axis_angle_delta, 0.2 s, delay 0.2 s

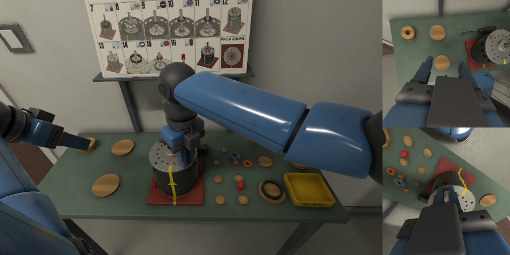R 425 157 942, 0 0 -100, -58 81 0, 16. L 453 444 1010, 53 -22 -82, -39 -92 0, 66. Base. Camera 105 140 1314, 77 -1 -64, -5 -100 -5

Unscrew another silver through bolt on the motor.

right position: -0.1 0.0 0.0; rotation: -0.02 -0.01 -1.00 2.2; gripper: 2.4
left position: 0.0 0.0 0.0
base: 0.0 0.0 0.0
